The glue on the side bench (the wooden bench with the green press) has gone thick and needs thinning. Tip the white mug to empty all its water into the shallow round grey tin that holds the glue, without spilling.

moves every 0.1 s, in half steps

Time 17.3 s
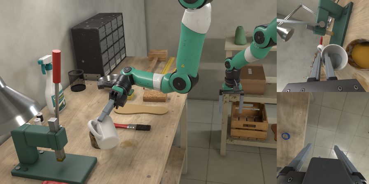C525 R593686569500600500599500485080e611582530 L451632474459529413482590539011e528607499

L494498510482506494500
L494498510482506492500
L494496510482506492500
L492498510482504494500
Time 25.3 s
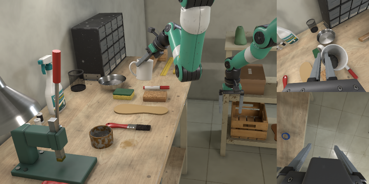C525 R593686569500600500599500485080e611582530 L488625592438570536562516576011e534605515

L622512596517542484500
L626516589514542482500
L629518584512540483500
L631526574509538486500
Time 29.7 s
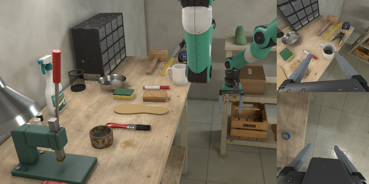C525 R593686569500600500599500485080e611582530 L538618599468570563589500545080e543605511

hold
hold
hold
hold
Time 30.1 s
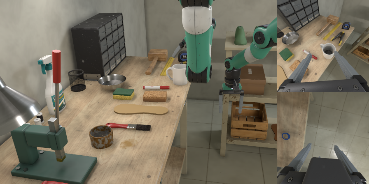C525 R593686569500600500599500485080e611582530 L538618599468570563589500545080e543605511

hold
hold
hold
hold
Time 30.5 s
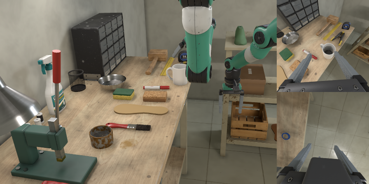C525 R593686569500600500599500485080e611582530 L538618599468570563589500545080e543605511

done
